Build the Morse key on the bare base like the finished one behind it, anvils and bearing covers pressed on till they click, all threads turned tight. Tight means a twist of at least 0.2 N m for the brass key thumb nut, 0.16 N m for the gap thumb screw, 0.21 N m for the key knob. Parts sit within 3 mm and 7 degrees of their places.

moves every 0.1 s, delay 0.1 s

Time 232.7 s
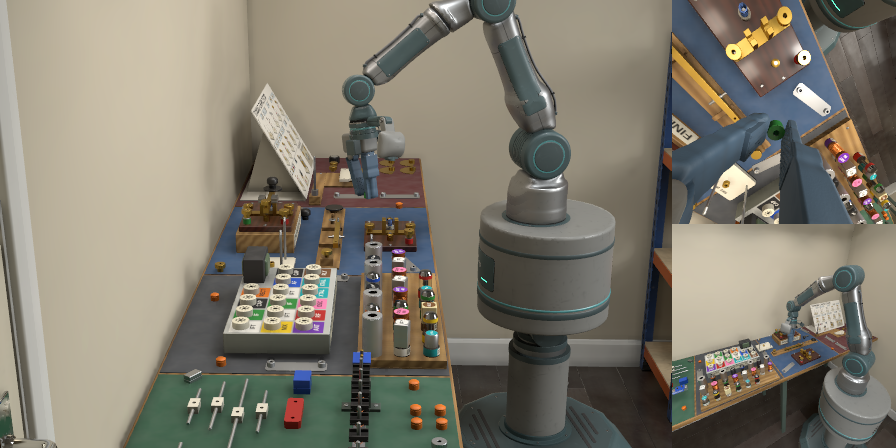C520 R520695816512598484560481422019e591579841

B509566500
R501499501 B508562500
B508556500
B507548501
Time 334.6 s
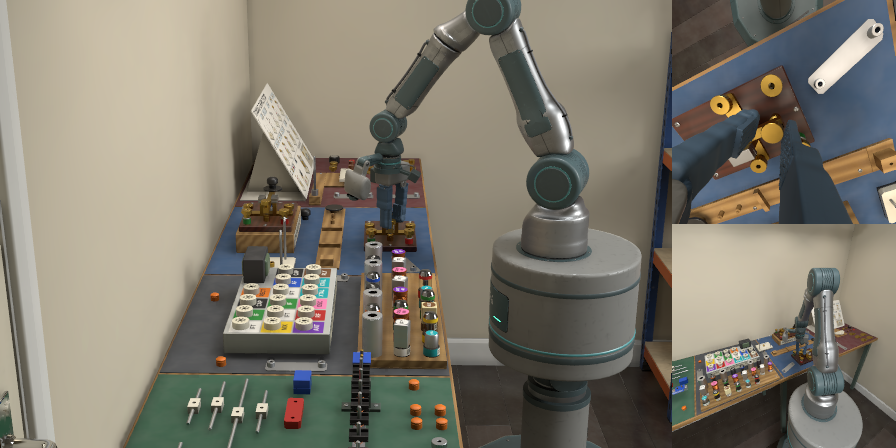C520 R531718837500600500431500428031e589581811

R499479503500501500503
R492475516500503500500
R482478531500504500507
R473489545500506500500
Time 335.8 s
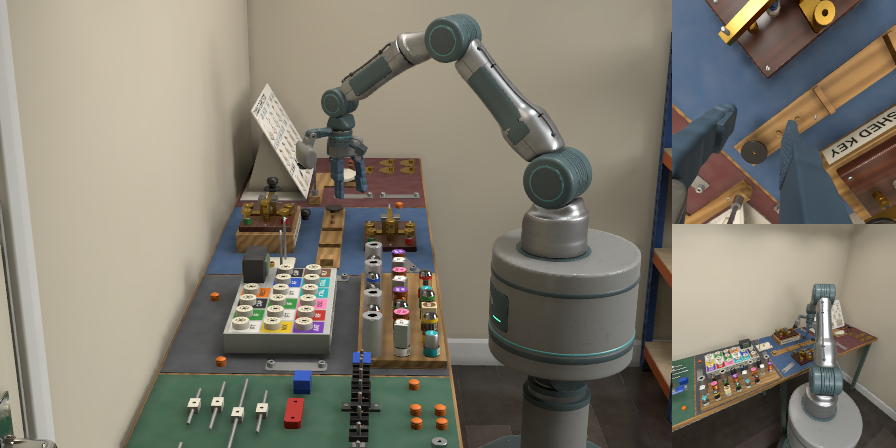C520 R500715890501600499414500449059e567604839

R476507540501506501500
R485510525
R493513511502502501500
R498508503
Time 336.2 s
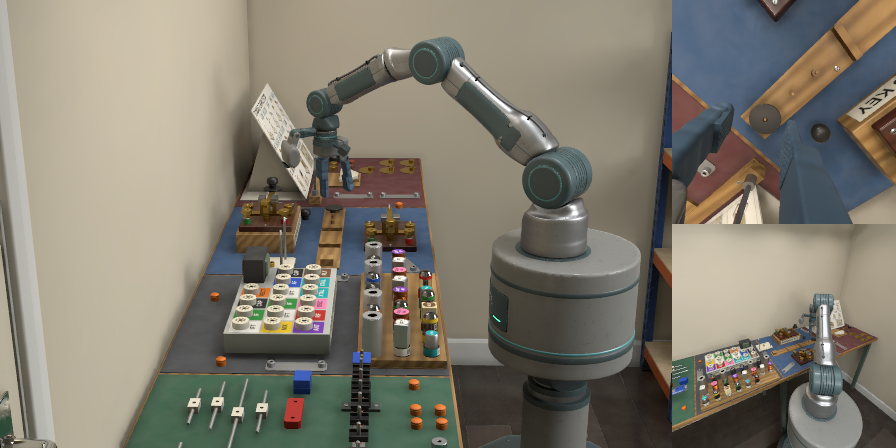C520 R493719902501600499411500454059e562615846

hold
R500499499500500500500
hold
hold
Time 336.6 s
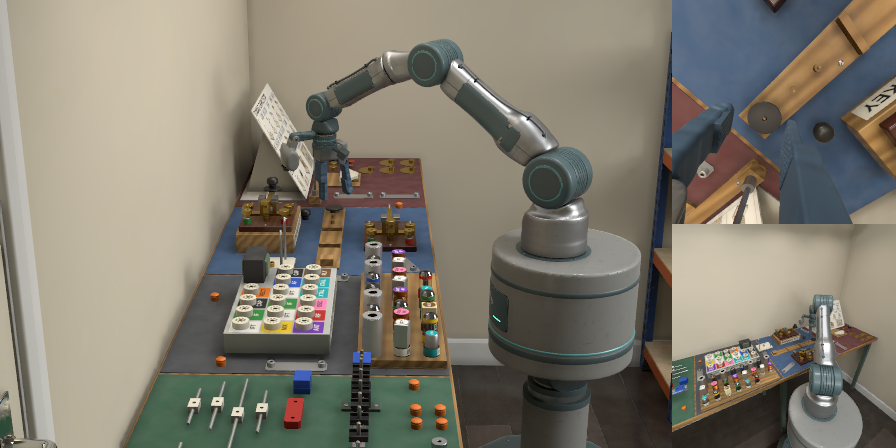C520 R493720903500600500411500454059e561617847

hold
hold
R502497499
R502497498
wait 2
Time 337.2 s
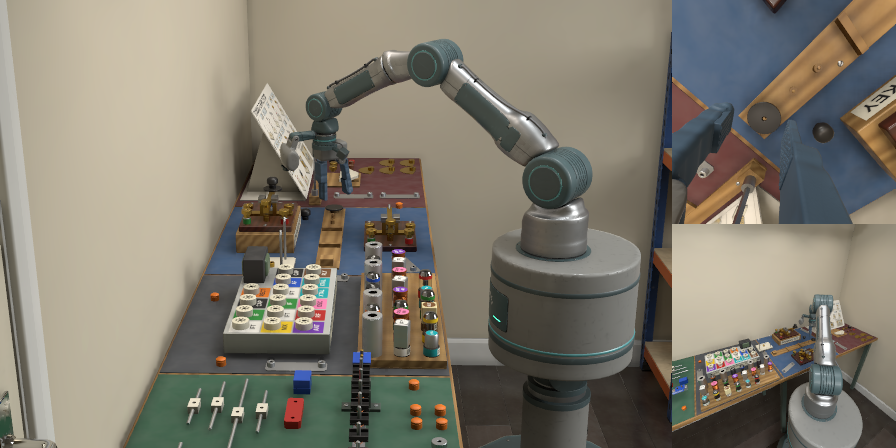C520 R493720902500600500411500454059e561616847

hold
R500505501
R500512502
R500517502500499501500
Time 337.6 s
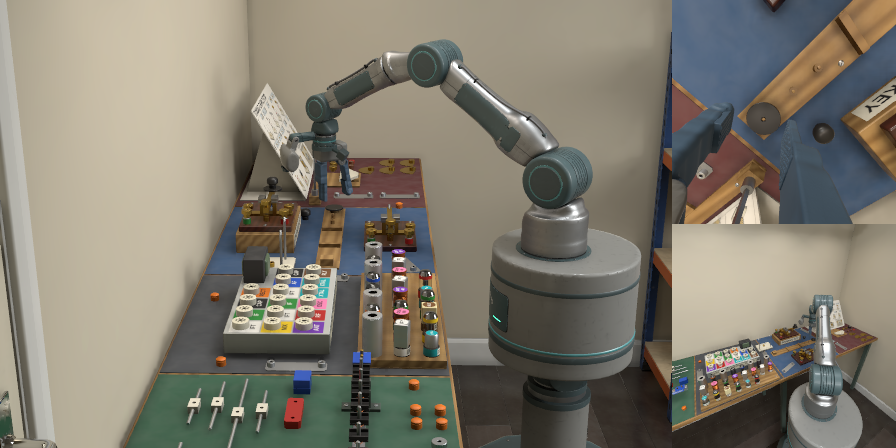C520 R493723903501600500411501454059e560618848

R500518501
R501516500
R501511500500500500495
R503504500
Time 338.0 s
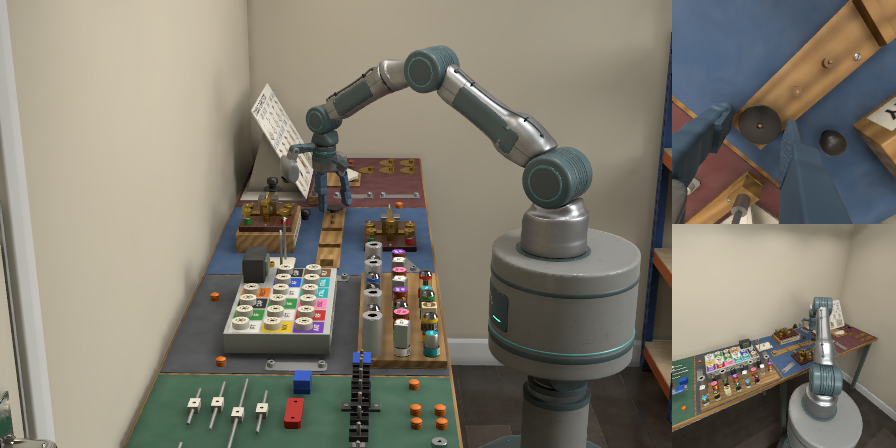C520 R492729903500600500411500453059e559620849

R504501500
hold
hold
R501498500500500500490
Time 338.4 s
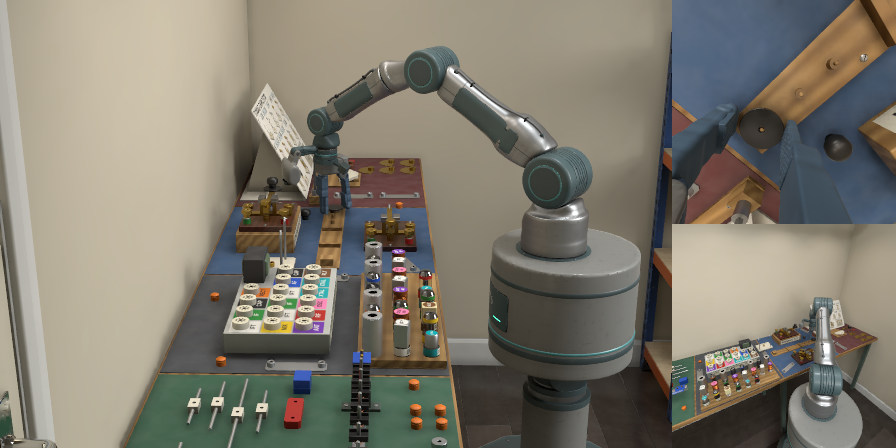C520 R493730904500600500411500453054e559621849

hold
hold
hold
R501498499501500500494
hold
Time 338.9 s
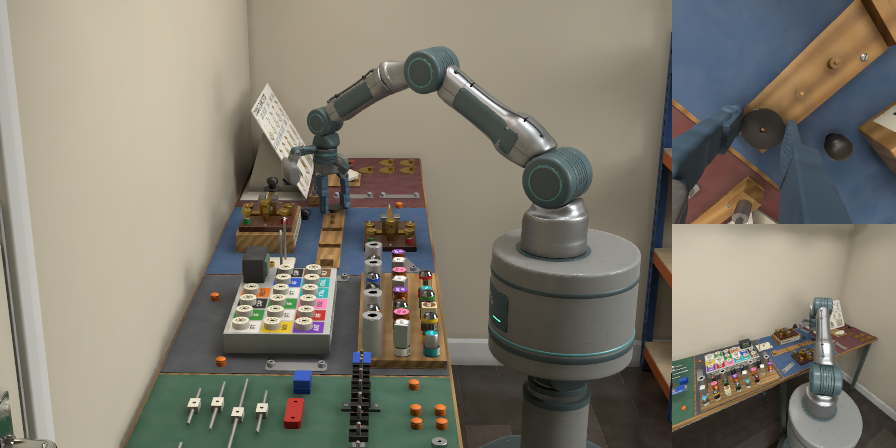C520 R493730904500600500411500453049e559621849

hold
hold
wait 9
R501489499
R504480497500501500500
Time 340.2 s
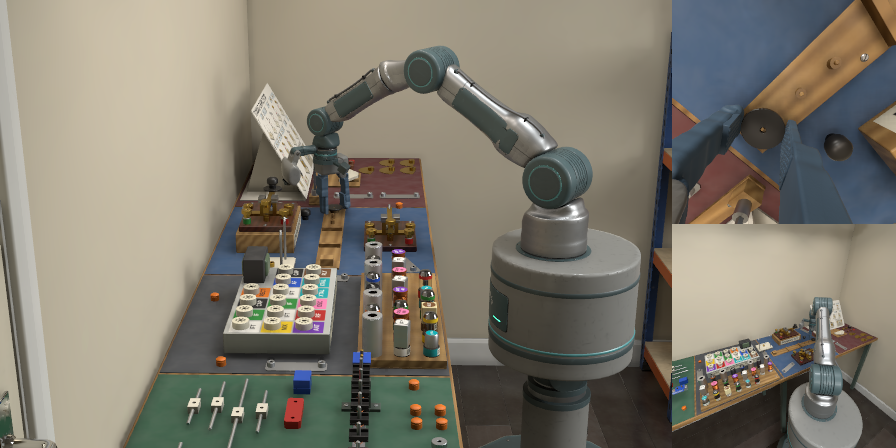C520 R493730904500600501412500453048e559620849

R516473488500502500500
R529473478500504500500
R541477470500506500500
R548482465499507500500
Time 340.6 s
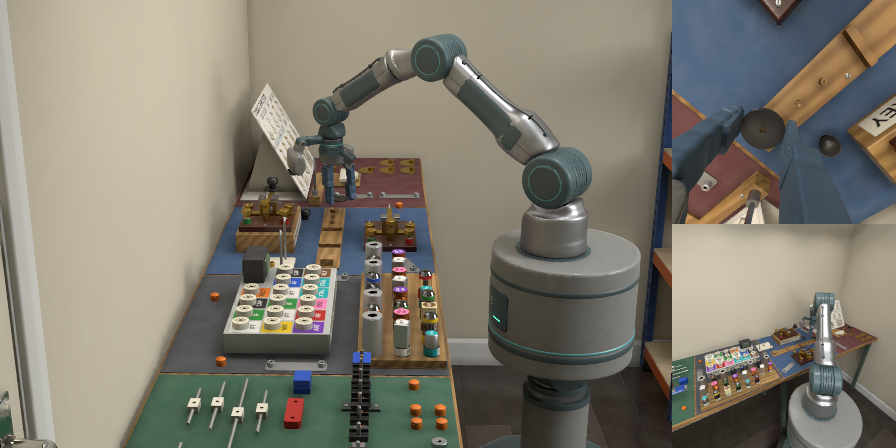C520 R501720898500600501410500457048e568606842

R551485463499507500500
R549486463499506499500
R544489467499506499500
R536492474499505499500
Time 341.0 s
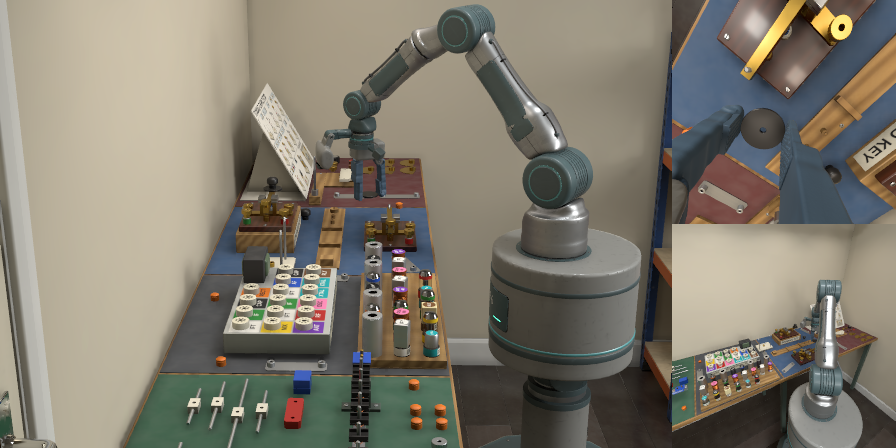C520 R521714882499600501406499466048e582590832

R523500484
R511508491500501499500
R504508497
hold
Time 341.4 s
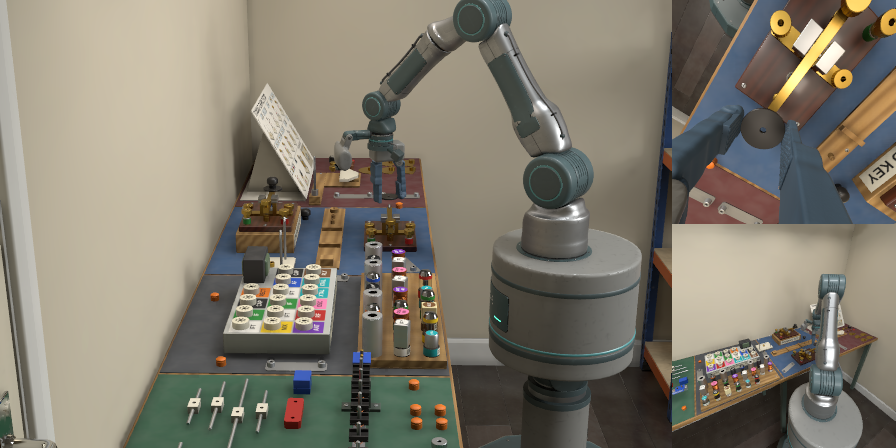C520 R529715876500600500405500469048e585588829

hold
R501498499
hold
R501501499500501500500
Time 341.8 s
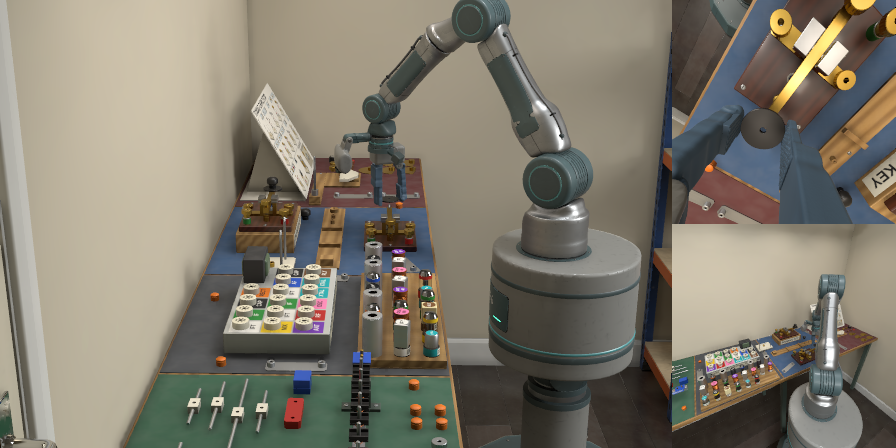C520 R529716876500600500405500469048e584588829

R502503499
R502505499
R501505499
R501505500
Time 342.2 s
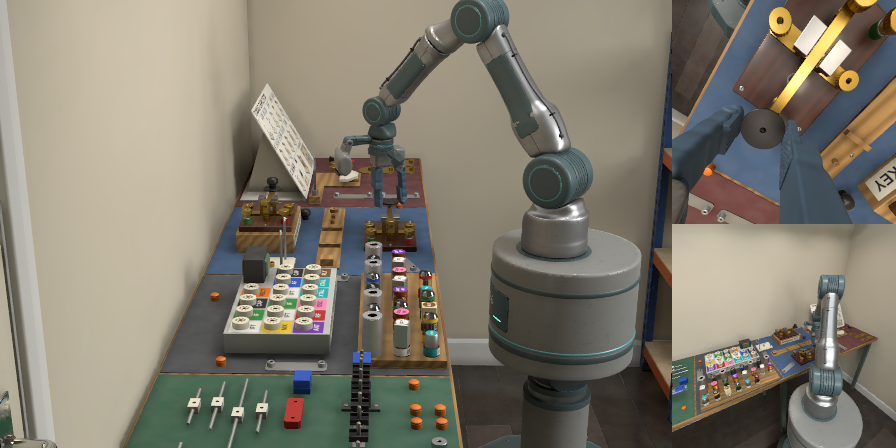C520 R529718876500600500405500470048e584589830

R501504500
R501504499
R501504499
R501503499
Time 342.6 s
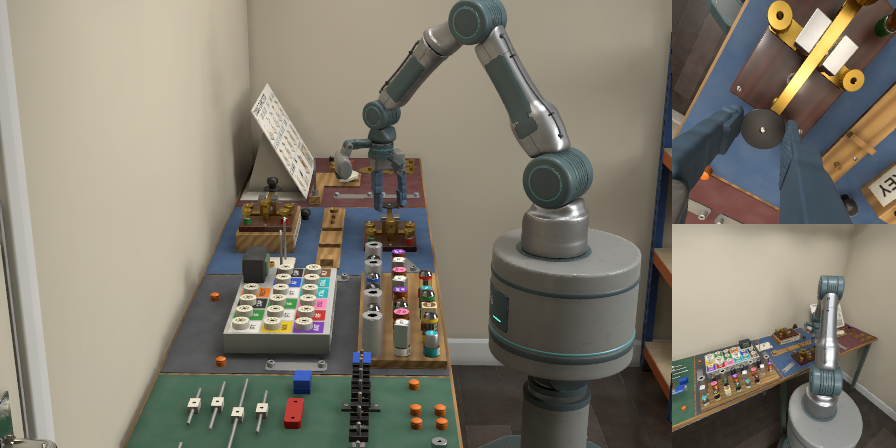C520 R529720876500600500405500470048e582590831

hold
hold
R501498499500500501510
R501499499500500501507
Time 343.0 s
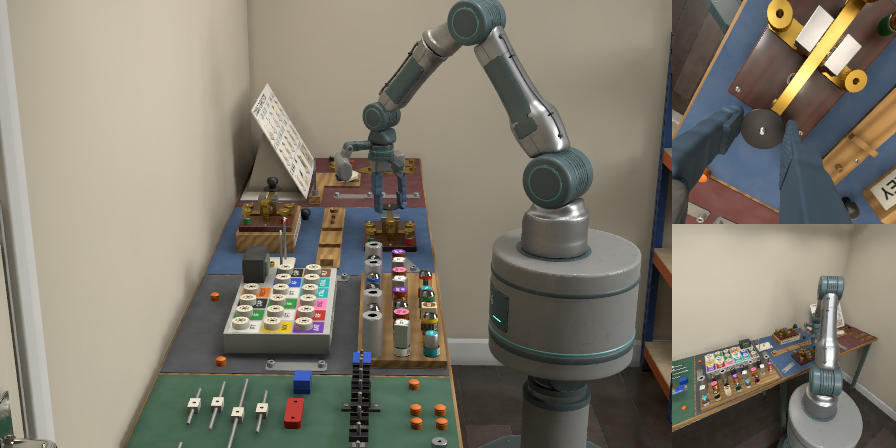C520 R530721876500600500405500470048e582590831

hold
hold
hold
R500498499
R499497499
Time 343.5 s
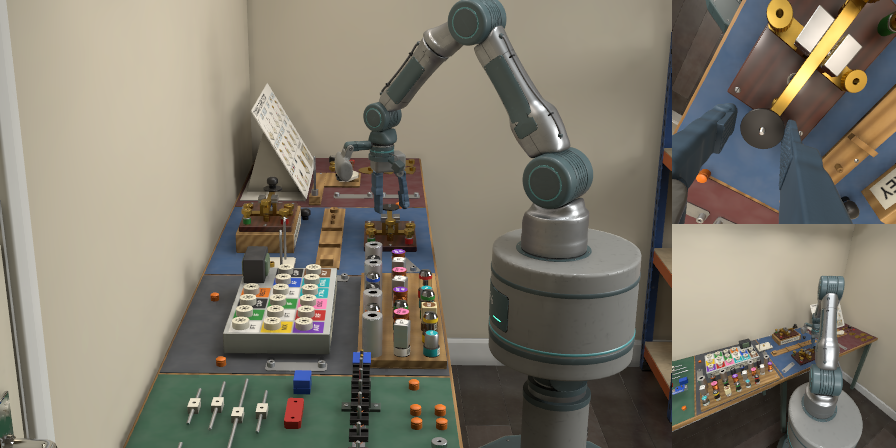C520 R530721876499600500405500470056e583590831

R499492499
R499484500500500500497
R490480503500502500500
R476482507500505500494
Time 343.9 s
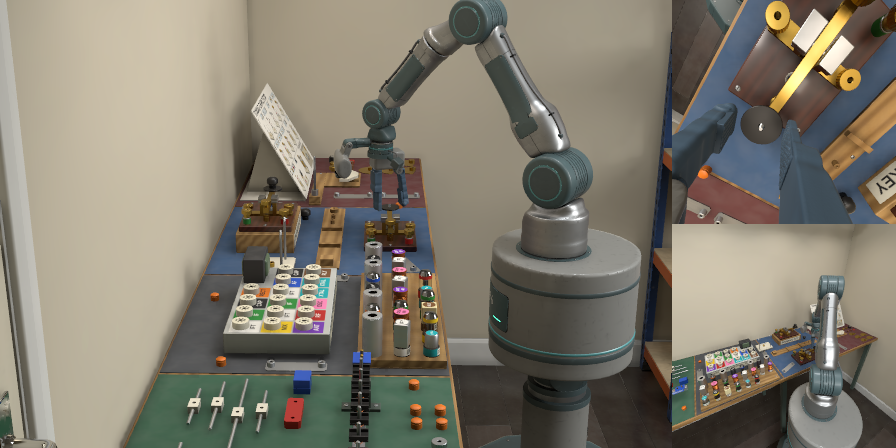C520 R528717876499600500404500471055e583589830

R459488513500508500500
R448494516499510500496
R443498518500510500500
R442498519500511500497
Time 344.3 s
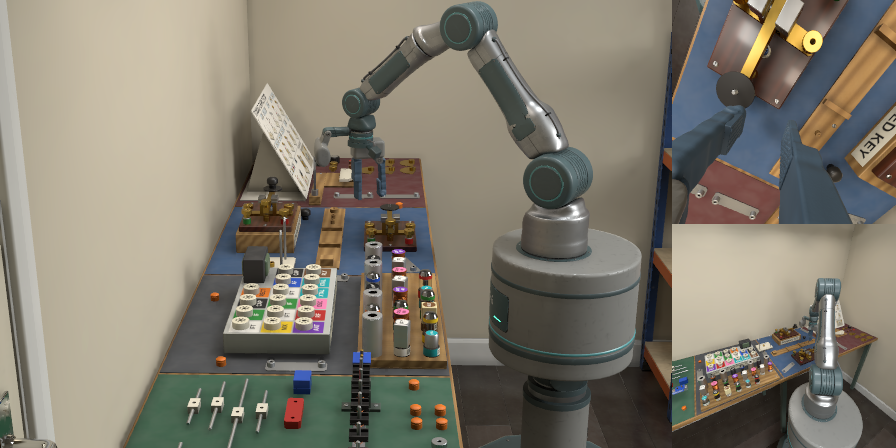C520 R513713881500600500402500480046e576594833

R442498518500511501500
R443498518500511501497
R448500516501510501500
R456503514501508501500
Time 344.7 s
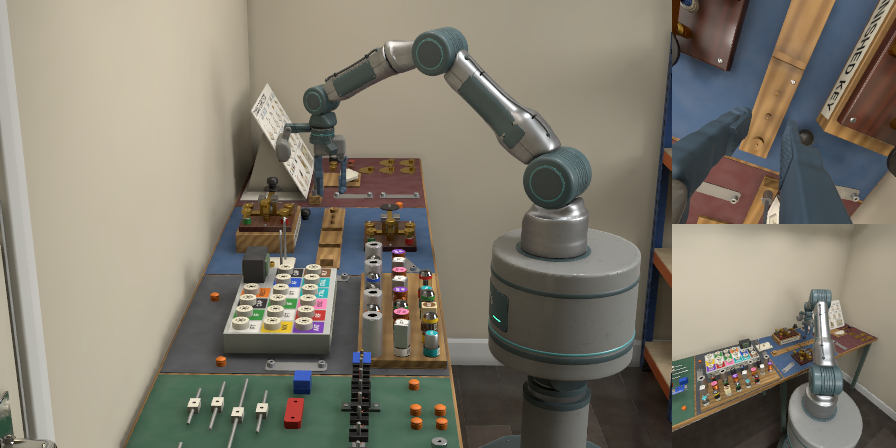C520 R486713891501600499400501498040e557616841

R471507510501505502500
R486511505
R496509501500501501500
R500504499
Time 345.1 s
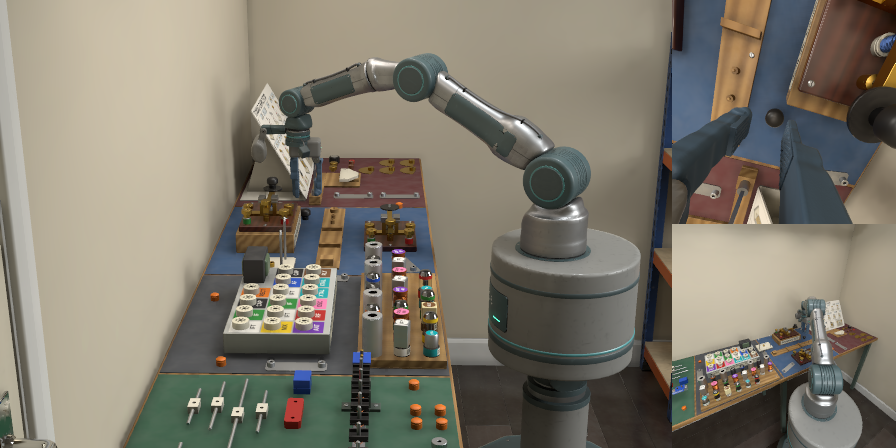C520 R475717895500600500400500505040e551626844

hold
hold
R501500500501500501497
R501506501
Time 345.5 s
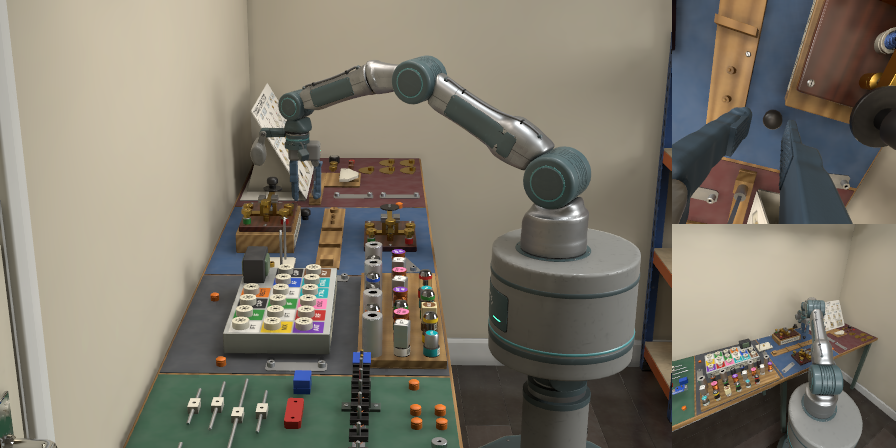C520 R475718895500600500400500505040e551626844

R501514502
R501520502500499500500
R501522501
R501518500
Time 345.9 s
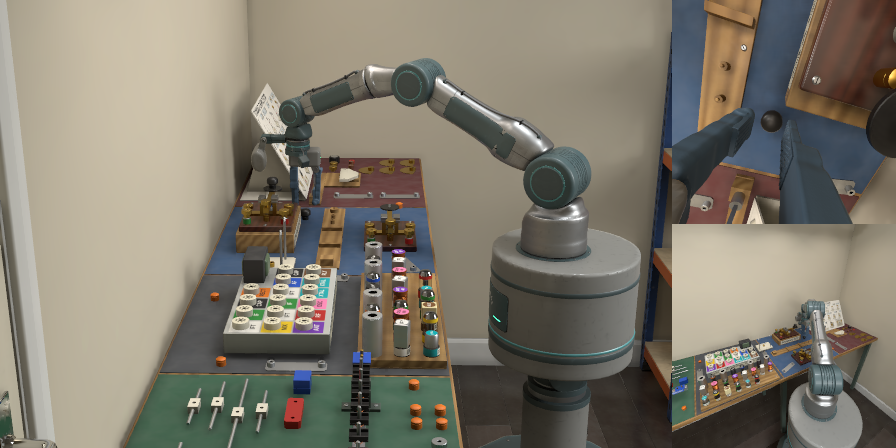C520 R475725896500600500400500504037e550629845

R501514499
R503507499501500500497
R504501499
hold
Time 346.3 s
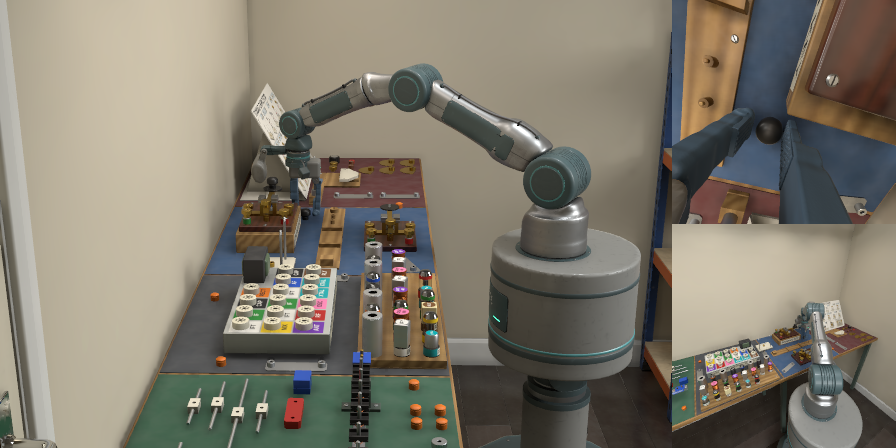C520 R475730896500600500400500504037e549631845

hold
hold
R501499499500500500490
hold
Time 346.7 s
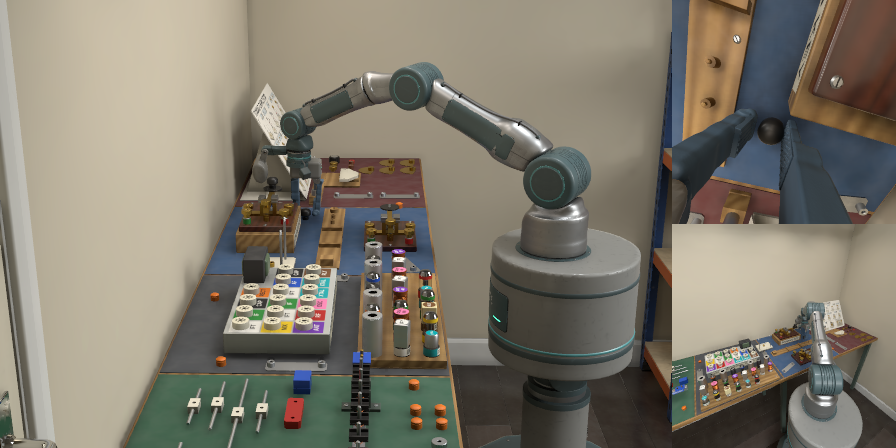C520 R475730896500600501400500504030e550630845

hold
hold
R501499499500500500495
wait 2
R501488499
R502476499
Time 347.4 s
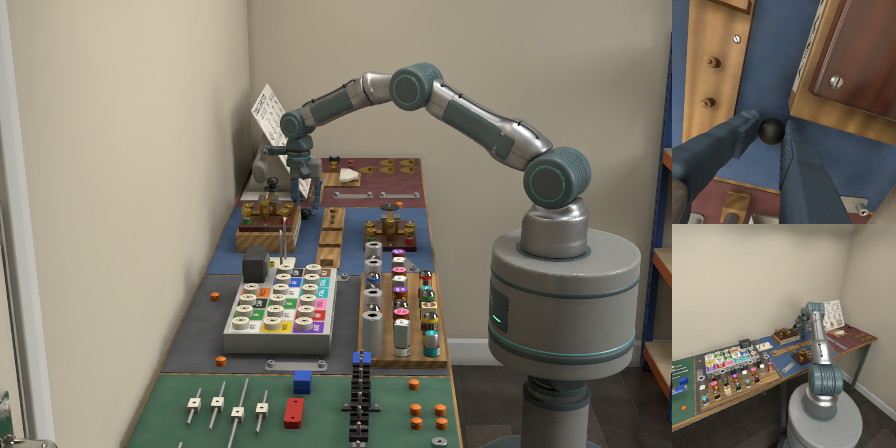C520 R475730896500600501400500504028e550630845

R504457499500498501500
R509447497500493500500
R523447492500479500500
R538459487500464499500
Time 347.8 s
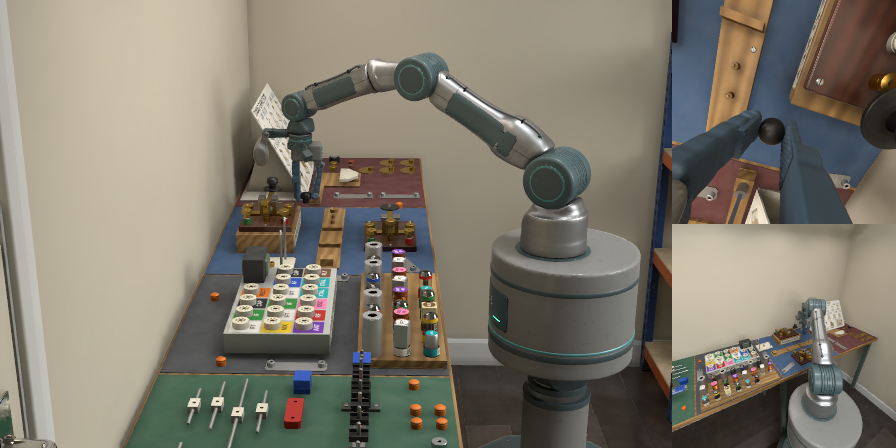C520 R478712895499600501400499496028e556618842

R548475484500455500500
R552490483500452499500
R553499483500450499500
R553500483500450499500
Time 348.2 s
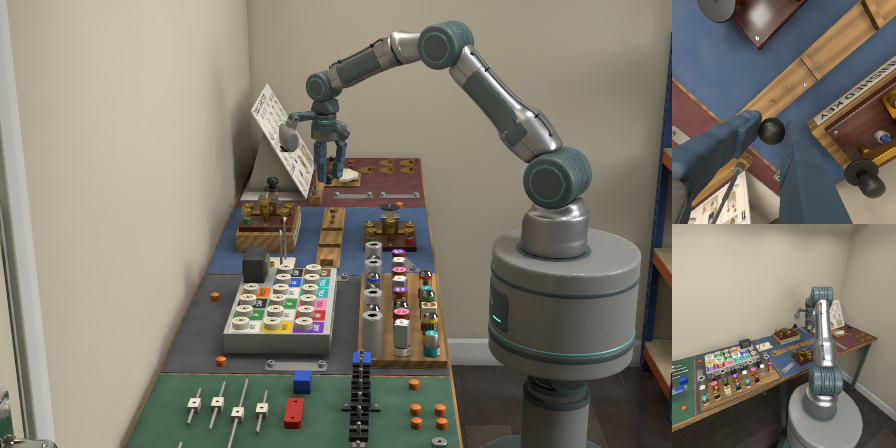C520 R495704889498600501418499443028e567602837

R553499483500450499500
R552498483500450498500
R552499483500450498500
R551500483500451499500
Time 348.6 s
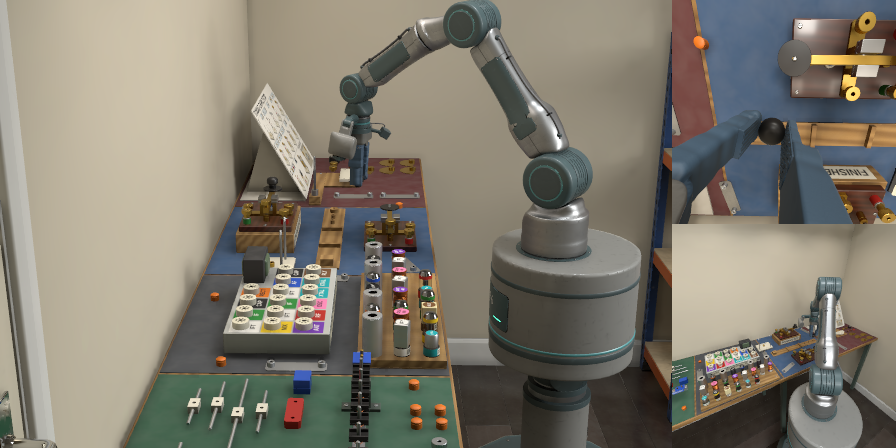C520 R519704881499600500486500401028e585588829

R546506485500456499500
R537512488500465499500
R522517493500479499500
R509516497500491499500
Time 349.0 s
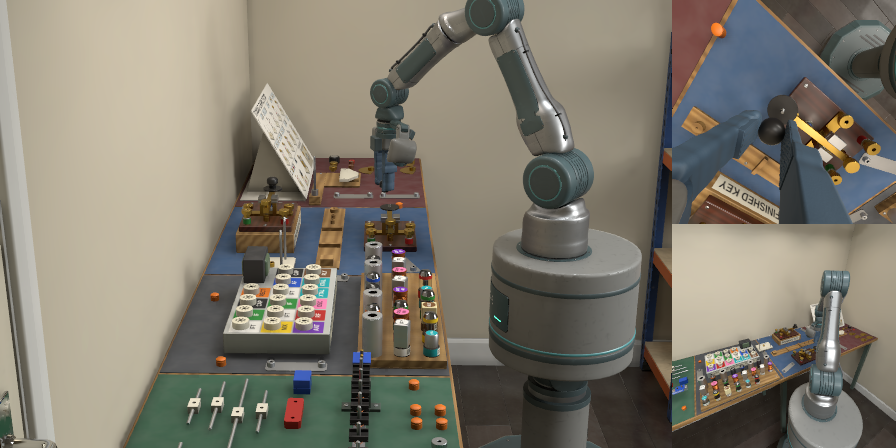C520 R535707876499600499539500408028e592583825

R502510499
hold
hold
hold
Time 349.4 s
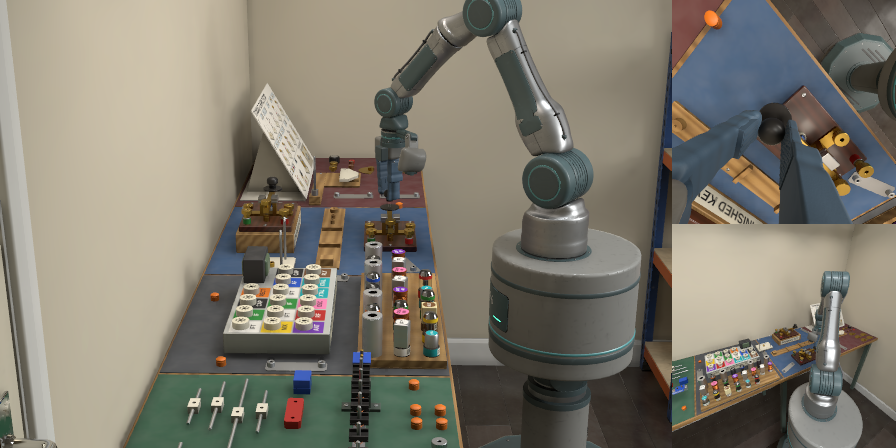C520 R537712875500600499546499411028e591584827

R501499499
R501501498501501500500
R501503498
R501504499
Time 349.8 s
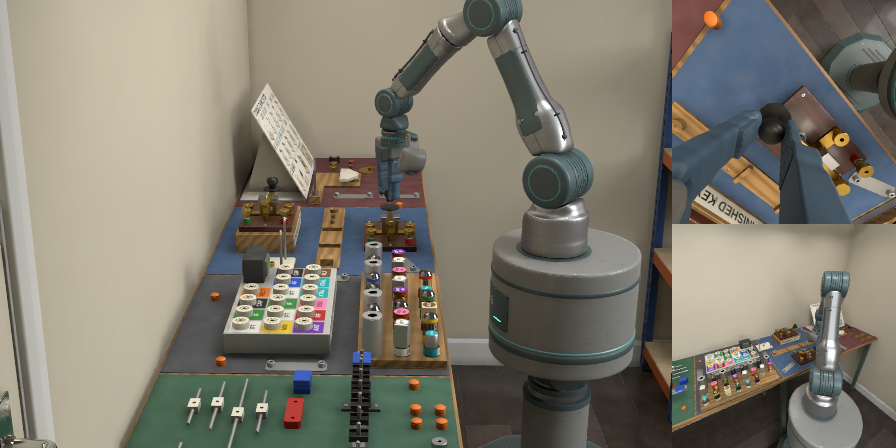C520 R537712875500600500546500411028e590584827

R501504500
R501502500
R501501499
R501500499
